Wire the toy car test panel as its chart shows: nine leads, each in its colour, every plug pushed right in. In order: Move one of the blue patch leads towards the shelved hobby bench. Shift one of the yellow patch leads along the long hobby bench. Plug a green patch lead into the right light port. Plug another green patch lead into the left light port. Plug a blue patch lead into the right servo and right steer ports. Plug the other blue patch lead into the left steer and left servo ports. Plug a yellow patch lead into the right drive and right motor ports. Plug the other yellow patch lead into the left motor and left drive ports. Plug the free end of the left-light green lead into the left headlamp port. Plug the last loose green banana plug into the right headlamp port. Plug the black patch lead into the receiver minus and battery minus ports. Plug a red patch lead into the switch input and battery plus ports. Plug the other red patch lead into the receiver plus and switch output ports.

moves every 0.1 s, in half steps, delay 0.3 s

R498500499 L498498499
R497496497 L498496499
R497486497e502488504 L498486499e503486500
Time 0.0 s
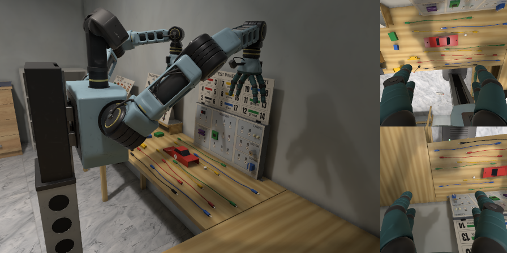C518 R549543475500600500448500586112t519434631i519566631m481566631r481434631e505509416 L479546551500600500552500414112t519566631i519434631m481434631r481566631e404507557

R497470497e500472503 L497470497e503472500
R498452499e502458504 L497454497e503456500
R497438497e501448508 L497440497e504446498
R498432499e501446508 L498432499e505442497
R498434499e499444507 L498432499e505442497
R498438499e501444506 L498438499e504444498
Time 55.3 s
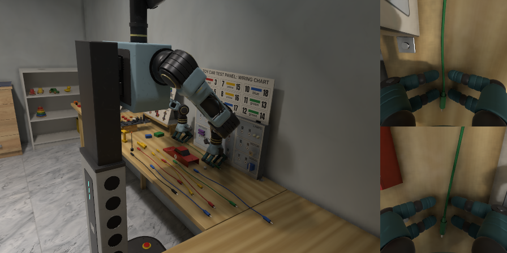C518 R533651542498600502582500558021t519482609i519519609m481519609r481481609e530568470 L490651618502600497421500438010t519513609i519486609m481486609r481514609e425560595

Rt500505500i500495500m500496501r500504501 Lt500495500i500505500m500499501r500501501
Rt500505500i500495500m500496501r500504501 Lt500495500i500505500
Rt500505500i500495500m500496501r500504501 L498502499500500500500t500495500i500505500
Rt500505500i500495500m500496501r500504501 Lt500494500i500506500
Rt500505500i500495500m500501501r500499501 Lt500498498i500503498m500502500r500498500
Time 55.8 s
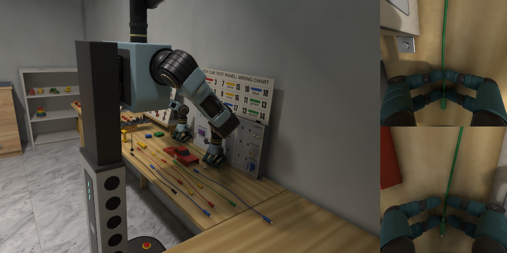C518 R533651542498600503582500558006t519489609i519511609m481513608r481488608e530569469 L490651618502600497421500438000t519506610i519492610m481490608r481510608e425560595

Rt500505500i500495500 Lt500497497i500505496m500505498r500495498
Rt500506499i500494499 Lt500497496i500506495
Rt500501499i500498499m500499500r500501500
Rt500503497i500496496m500496498r500504498
Ri500495496m500495498r500505498
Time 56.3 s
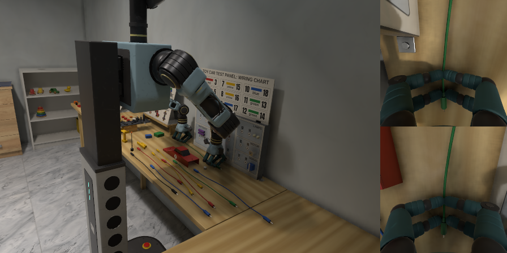C518 R533651542498600503582500558000t519494610i519508610m481512609r481488609e530569469 L490651618502600497421500438000t519506610i519492610m481491608r481509608e425560595

hold
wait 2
R490486497 L498484496i500505497
R476466495 L496466492
R454444496i500496498m500498499r500502499 L485444489t500497498m500502499r500498499e463470523
R438430494500498500500e517492483 L473430483500502500500i500504498
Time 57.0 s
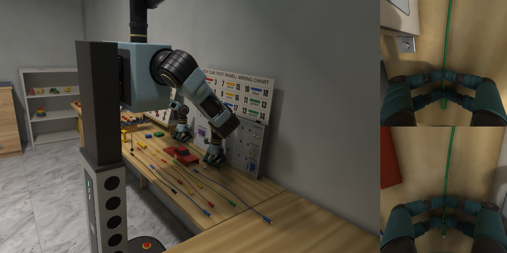C518 R533651542498600503582500558000t519494609i519508609m481510608r481490608e530569469 L490651618502600497421500438000t519506610i519492610m481491608r481509608e425560595

R442422485500490500500e523486479 L473420463500510500500
R467420474498480499500 L482420440500520500500
R508426459498468499500 L504424414502532501500
R543436448498460499500 L522434395502542501500
R566446437497460500500 L538444384502548501500
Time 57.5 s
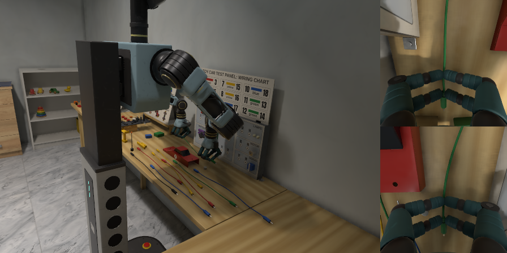C518 R524640541498600503580500560000t519494610i519508610m481510608r481490608e534567464 L486640615502600498420500440000t519506610i519492610m481491609r481509608e415554600

R575456431497462500500 L544452379502552501500
R573468420497472500500 L547464378502554501500
R569482412500482500500 L550474378500556500500
R562496402500496500500 L554486379501556498500
R558510394500506500500e514474403 L557496381500556497500
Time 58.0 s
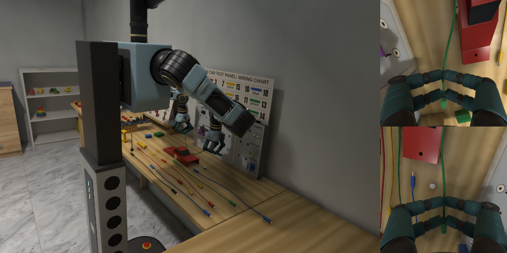C518 R533628530498600502563500578000t519494610i519508610m481510608r481490608e542561452 L492628594501600499406501467000t519506610i519492610m481491609r481509608e418553600

R553520387500514500500e506474403 L559506382500558497500e581524470
R549526385499520502500e501472404 L561510386501558496500e583520464
R548528384499522502500 L558512387501558496500e584518460
R549528385499522502500 L560512388499558494500
R548530384500522500500 L560514388499558494500
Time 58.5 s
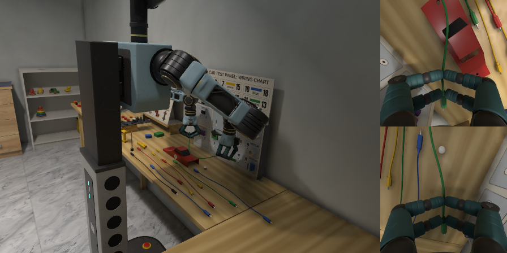C518 R545628510498600502562499578000t519494610i519508610m481510608r481490608e545555432 L503626570502600499400502506000t519506610i519492610m481491609r481509608e433558595

R549530385500522500500 L559514389498556496500
R548528387500522500500 L559514392498556496500
R546528390500522500500 L557512398498554496500
R542528402498518499500 L553514410499550494500
R538530421498516499500 L549514429499544494500
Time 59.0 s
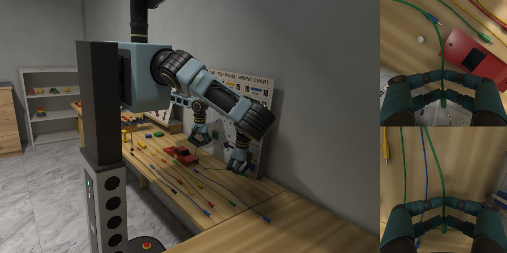C518 R555634489498600503573500569000t519494610i519508610m481510608r481490608e543550418 L514629550503600498409504541000t519506610i519492610m481491609r481509608e446561587

R533534448 L545518459498538496500
R529540474500508500500 L544520488498530496500
R526544495 L540522510498524499500
R521546508 L538524523498520499500
R516542512 L531522525500518500500
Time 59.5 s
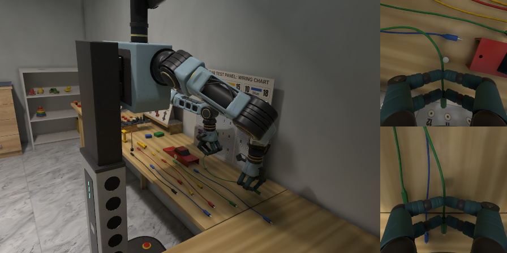C518 R564640471498600503581500559000t519494610i519508610m481510608r481490608e540546409 L526632533504600496428506569000t519506610i519492610m481491609r481509608e459562575

R512534511 L525518523500514497500
R507522508 L515510513
R502510504
L500500503
hold
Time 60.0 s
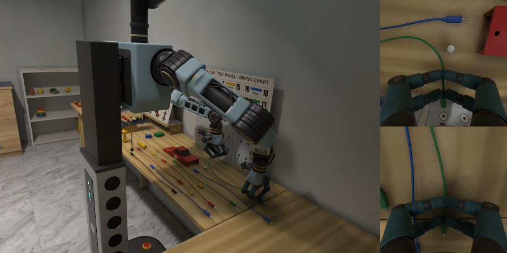C518 R568649471498600503582500558000t519494610i519508610m481510608r481490608e540551413 L534637536503600494439507579000t519506610i519492610m481491609r481509608e464561570

hold
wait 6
R498498503 L496500502
hold
hold
hold
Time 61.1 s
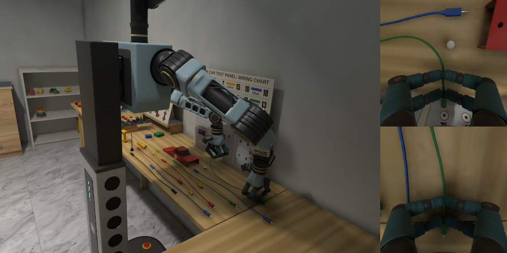C518 R569651472498600503582500558000t519494610i519508610m481510608r481490608e540552415 L535637537504600494441508580000t519506610i519492610m481491609r481509608e464561569

hold
L504498508503502500500
L511498513504502498500
L514500515
L515500513502502497500
L513500512
L512498511
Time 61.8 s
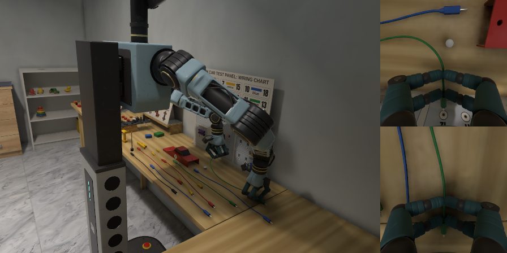C518 R569651472498600503582500558000t519494610i519508610m481510608r481490608e540552415 L536638538505600495441507581000t519506610i519492610m481491609r481509608e465560569

hold
hold
hold
hold
hold
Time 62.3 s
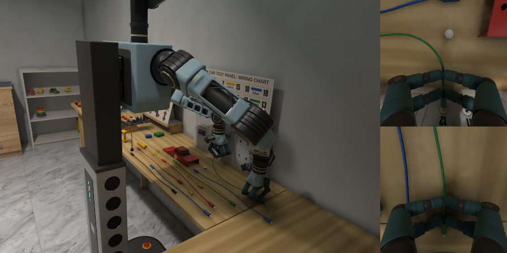C518 R569651472498600503582500558000t519494610i519508610m481510608r481490608e540552415 L538638540506600496442507581000t519506610i519492610m481491609r481509608e466560568

L501498506t500494495i500509493m500507495r500493495
L504496508t500489491i500516486m500514489r500486489
L509496511t500484484i500523476m500521479r500480479
L513498512t500484483i500523473m500521477r500479477
L515500513t500484484i500523474m500520479r500480479
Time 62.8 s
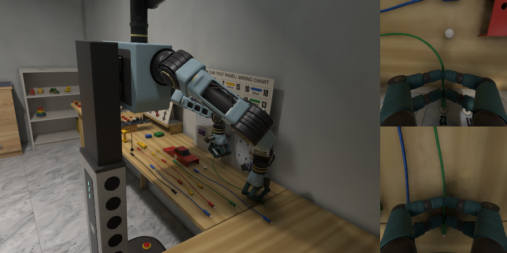C518 R569651472498600503582500558000t519494610i519508610m481510608r481490608e540552415 L538638540506600496442507581000t519505609i519493610m481491608r481509608e466560568

L518498516
L515498516
L512500511
Lr500480478
hold
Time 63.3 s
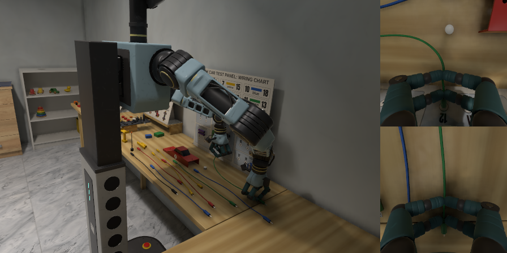C518 R569650472498600503582500558000t519494610i519508610m481510608r481490608e540552415 L540638542506600496442507581000t519504608i519494609m481493607r481507607e468559566

hold
Rt500502498m500499499r500501499 L505500506t500485485i500522475r500480479
R502498501t500499499i500499499m500501500r500499500 L502500504t500490490i500517483m500514486r500486486
R502490501t500493499i500505499m500504500r500495500 L498498503t500503497i500503494m500501496r500498496
R499480502t500490500i500509500m500507501r500493501 L494492501t500512500i500491499m500491501r500509501
R493460500t500490500i500510500r500493501 L491482499t500513501i500488500m500489502r500511502
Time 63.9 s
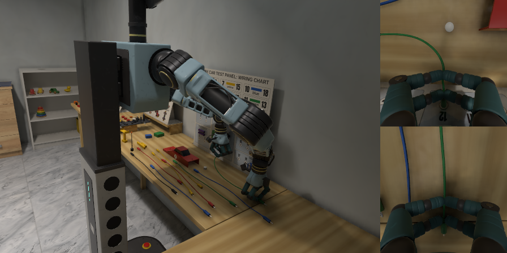C518 R569650472498600503582500558000t519494610i519508610m481510608r481490608e540552415 L540638542506600496442507581000t519504608i519494609m481493607r481507607e468559566

R482448497t500494500i500507500 L482470494t500512502i500487502m500488503r500512503e493490527
R462452492500498500500i500503500m500502500r500498500 L458458479500494500500t500505501i500493502m500494502r500507502
R441468486 L434454464500486503500t500501501i500498501r500502501
R426484483500498500500 L411462449502472504500
R419492483500498500500 L392476438502460507500t500499500m500501500r500499500
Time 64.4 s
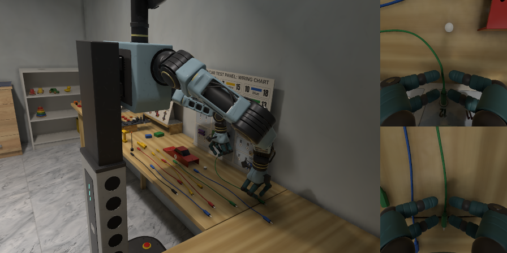C518 R568645472498600503582500558018t519483609i519517609m481517609r481483609e540548411 L540635541506600496442507581019t519518609i519483609m481483609r481517609e466558570

R419494483 L382488431501450508500
R419496483500496500500 L379494429501442508500
R421496482 L389496431500428510500
R425496484 L403496436499412509500e464540488
R435496487500498503500 L429498448497398508500
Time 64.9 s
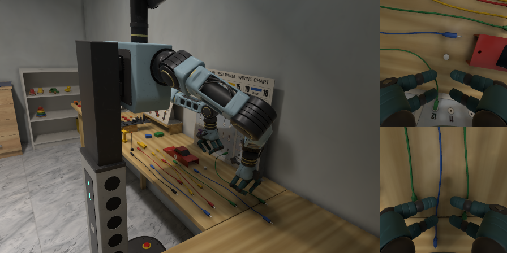C518 R555642469499600503581500559018t519483609i519517609m481517609r481483609e538545406 L523629532505600499427504569019t519518609i519482609m481483609r481518609e459561576

R451498489 L452498460496392505500
R470498493 L472500470496390502500
L481500476497392500500
L486500482497400500500
L487500488498414499500
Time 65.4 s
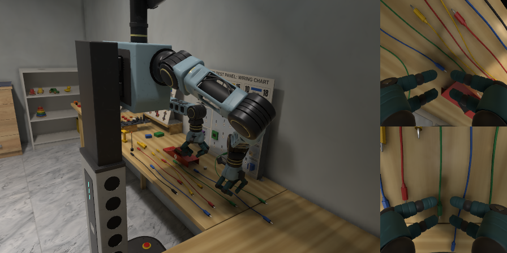C518 R541641465498600503580500560018t519483609i519517609m481517609r481483609e536542401 L505628519500600499400500508019t519518609i519482609m481483609r481518609e450571573

L490500493498434499500
L492500494498452499500
hold
hold
hold
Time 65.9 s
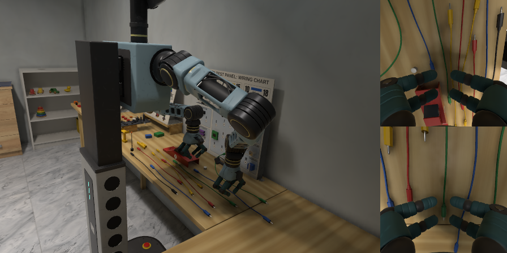C518 R540641465497600503580500560018t519483609i519517609m481517609r481483609e536542401 L503629516501600497414500448019t519518609i519482609m481483609r481518609e445577568

L497498500
hold
hold
hold
L497500500
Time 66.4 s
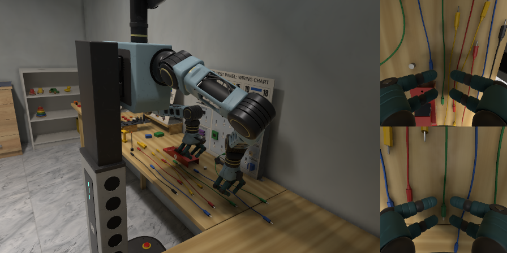C518 R540641465497600503580500560018t519483609i519517609m481517609r481483609e536542401 L503629516502600497419500441019t519518609i519482609m481483609r481518609e444577568

hold
hold
hold
hold
hold
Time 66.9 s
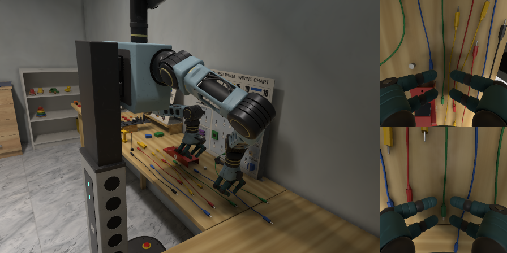C518 R540641465497600503580500560018t519483609i519517609m481517609r481483609e536542401 L503629516502600497419500441019t519518609i519482609m481483609r481518609e444577568

hold
hold
R495516504500502500500
R494532505498506499500e505520516
R494544505
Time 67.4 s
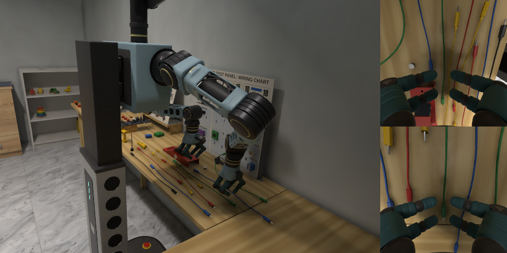C518 R540641465497600503580500560018t519483609i519517609m481517609r481483609e536542401 L503629516502600497419500442019t519518609i519482609m481483609r481518609e444577568

R495542506501506498500
R496538502
R497532500
R497522500
hold
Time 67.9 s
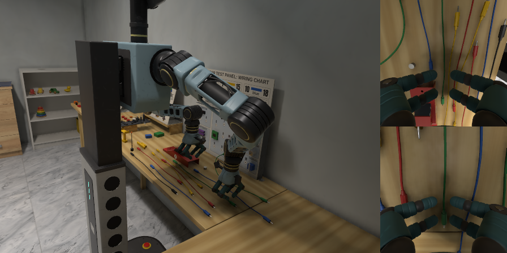C518 R539648466498600503582500558018t519483609i519517609m481517609r481483609e536546404 L503629516502600497419500442019t519518609i519482609m481483609r481518609e444577568

hold
hold
hold
hold
Rr500500501
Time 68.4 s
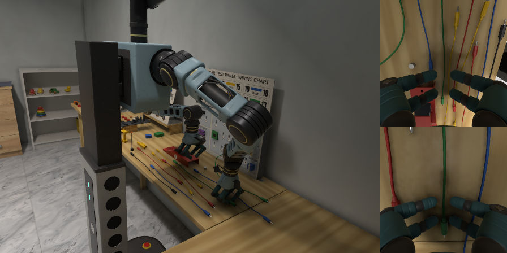C518 R539651466498600503582500557018t519483609i519517609m481517609r481483609e536548405 L503629516502600497419500442019t519518609i519482609m481483609r481518609e444577568

Rm500501501
hold
hold
hold
hold
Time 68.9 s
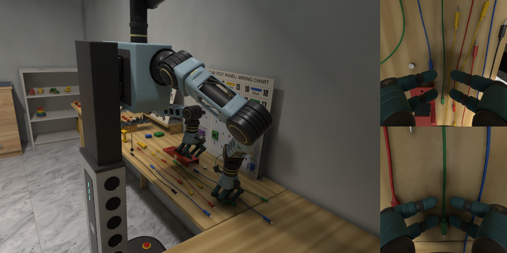C518 R539651466498600503582500557018t519483609i519517609m481517609r481483608e536548405 L503629516502600497419500442019t519518609i519482609m481483609r481518609e444577568

Rr500499502
Rt500505500i500495500m500496501r500504501
R497502500
R497504500t500505500i500495500m500495500r500505500
Rt500505500i500495500m500495500r500505500
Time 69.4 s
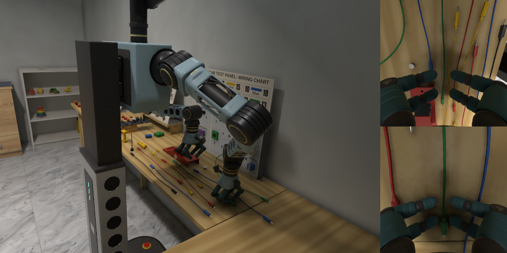C518 R539651466498600503582500557017t519483609i519517609m481517609r481483609e536548405 L503629516502600497419500442019t519518609i519482609m481483609r481518609e444577568

Rt500505500i500495500m500496501r500504501
Rt500505500i500495500m500496501r500504501
Rt500505500i500495500m500501501r500499501
Rt500504500i500495500m500502501r500498501
Rt500501499i500497498m500498499r500502499
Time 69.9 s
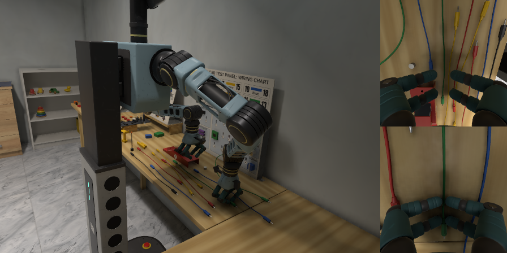C518 R539651466498600503582500557001t519492609i519509609m481510608r481490608e536548405 L503629516502600497419500442019t519518609i519482609m481483609r481518609e444577568

Rt500502498i500496497m500495499r500505499
hold
Rm500496499r500504499
hold
hold
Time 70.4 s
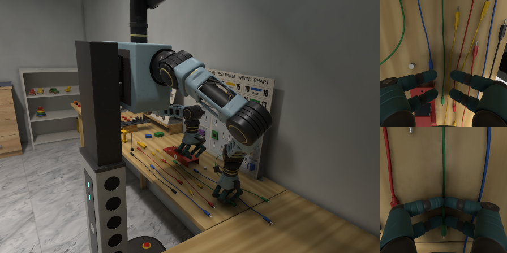C518 R539651466498600503582500557000t519493609i519507609m481509608r481491608e536548405 L503629516502600497419500442019t519518609i519482609m481483609r481518609e444577568

R498484499 L510504483
R500466497498500499500i500497498r500503499 L523508465e531496471
R508446486494498495500 L542516439
R520438470489498492500 L553524425
R534440450483498490500m500497498 L548540428
R546448434481498489500 L537552443
R555462421 L522554467
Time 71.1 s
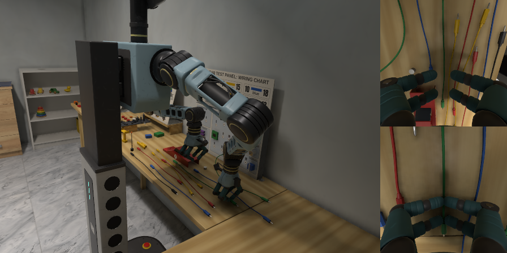C518 R540647465499600502582500557000t519493609i519507609m481509609r481491609e536546404 L506630512501600497419500441019t519518609i519482609m481483609r481518609e448577564

R560474415492498494500 L509546484
R563484410 L501530496
R565488408
R565490408
R561490413
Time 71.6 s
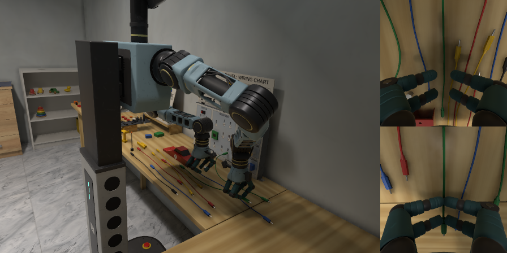C518 R550637450505600492581500559000t519493609i519507609m481509609r481491609e534533396 L514640501501600497419499442019t519518609i519482609m481483609r481518609e455577552

R547494433
R530498455
R510504483498500499500
R495508504
R489508512
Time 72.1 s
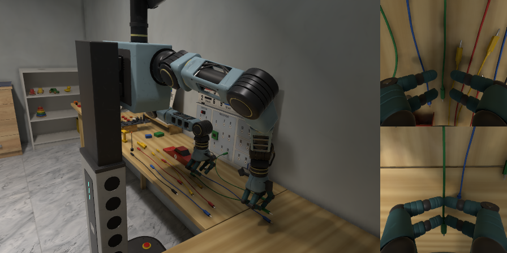C518 R562636435506600492581500559000t519493609i519507609m481509609r481491609e532526393 L514641501502600497419500442019t519518609i519482609m481483609r481518609e454577552

hold
hold
hold
hold
hold
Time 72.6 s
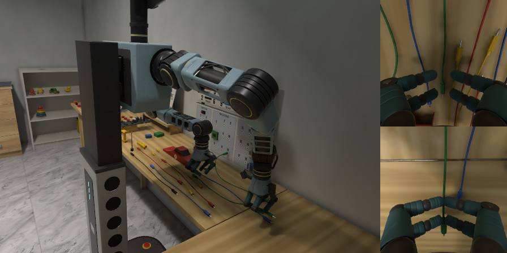C518 R563637434506599492581500559000t519493609i519507609m481509609r481491609e532527393 L514641501502600497419500442019t519518609i519482609m481483609r481518609e454577552

hold
L495516504
L494532508500504500500
L493542510
L494542508
L494538505
L496534502
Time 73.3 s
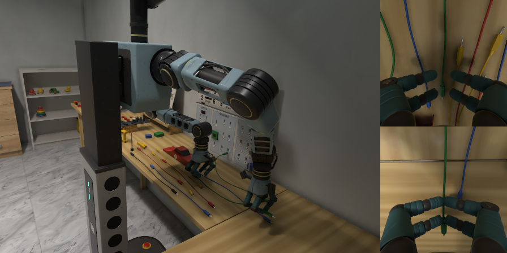C518 R563637434506599492581500559000t519493609i519507609m481509609r481491609e532527393 L513644502502600497418500442019t519518609i519482609m481483609r481518609e454577551

hold
L497510500
hold
L497502500
hold
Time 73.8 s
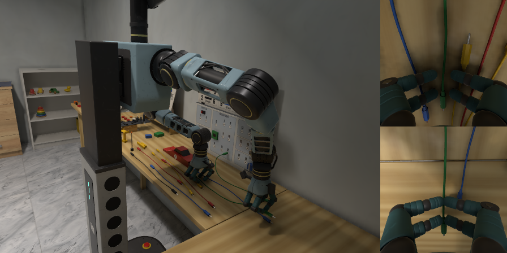C518 R563637434506599492581500559000t519493609i519507609m481509609r481491609e532527393 L513651502501600497418499443019t519518609i519482609m481483609r481517609e453578550

Lm500499501
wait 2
Lt500495500i500505500m500504501r500495501
L499504502
Lt500495500i500505500m500504501
Lt500495500i500505500m500504501r500495501
Lt500495500i500505500m500504501r500496501
Lt500495500i500505500m500504501r500496501
Lt500495500i500505500m500502501r500498501
